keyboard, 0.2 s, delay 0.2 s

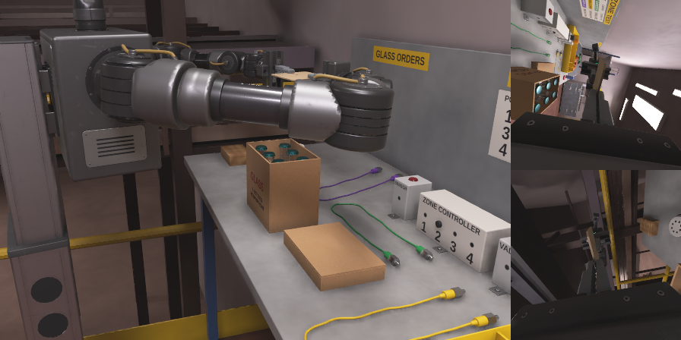R 147 173 1191, -45 0 89, 0 100 0, 4. L 94 172 1298, 45 0 -89, 0 -100 0, 2. Base. Camera 504, 0 33 94, 100 0 0

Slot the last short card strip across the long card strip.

R> x4 L> z24
